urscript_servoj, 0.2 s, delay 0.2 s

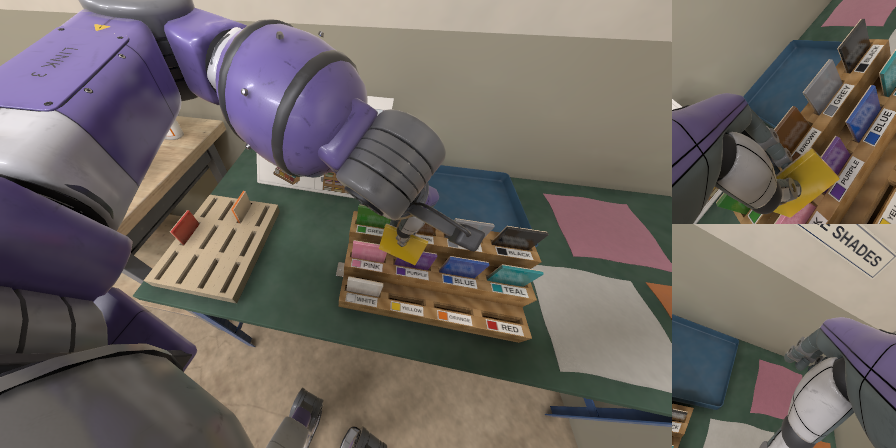R joints 132 51 -57 88 -102 109 -149, 502 -288 542, 0 0 -100, 100 0 0, 96, tips 15 -12 123, 21 106 124, 4 106 125, -13 107 122. L joints 123 36 -103 137 55 -81 98, 392 33 225, -3 -2 -100, -99 17 2, 3, tips 16 -36 124, 20 -54 126, 4 -53 125, -12 -50 121. Torso joints 464. Base. Head 28 52. Camera 138 35 544, 54 29 -79, 47 -88 0
servoj([2.2956, 0.8979, -0.9877, 1.5356, -1.7833, 1.8964, -2.5946]) # right
rq_move(0) # right
set_thumb([0.015, -0.012, 0.123]) # right
set_index([0.021, 0.106, 0.124]) # right
set_middle([0.004, 0.106, 0.125]) # right
set_ring([-0.013, 0.107, 0.122]) # right
servoj([2.1406, 0.6266, -1.7904, 2.3994, 0.9604, -1.4139, 1.7053]) # left
rq_move(248) # left
set_thumb([0.016, -0.036, 0.124]) # left
set_index([0.020, -0.054, 0.126]) # left
set_middle([0.004, -0.053, 0.125]) # left
set_ring([-0.012, -0.050, 0.121]) # left
set_torso([0.464])
set_base([0.000, 0.000, 0.0000])
set_head([0.4875, 0.9082])

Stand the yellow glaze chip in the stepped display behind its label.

servoj([2.2916, 0.8990, -0.9883, 1.5383, -1.7828, 1.8942, -2.5927]) # right
servoj([2.0122, 0.3024, -1.8308, 2.3222, 0.8838, -1.6987, 2.1340]) # left
rq_move(255) # left
set_thumb([0.016, -0.055, 0.117]) # left
set_index([0.020, -0.040, 0.120]) # left
set_middle([0.005, -0.050, 0.123]) # left
set_ring([-0.012, -0.048, 0.120]) # left
set_torso([0.465])
set_base([0.000, 0.000, -0.0003])
set_head([0.4850, 0.9083])
